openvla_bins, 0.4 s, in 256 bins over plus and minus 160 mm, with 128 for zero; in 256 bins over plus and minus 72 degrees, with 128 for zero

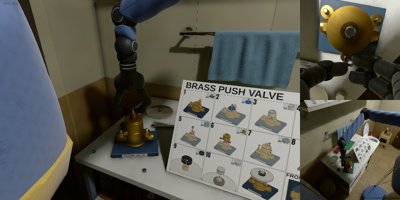R -70 55 773, 4 91 41, -99 8 -8, 4, tips 0 -15 158, 15 13 161, -15 9 158. Camera 1276, -4 -91 -42

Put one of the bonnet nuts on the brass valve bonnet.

134 127 128 128 132 130 0 128 128 128 128 128 128 128 128 128
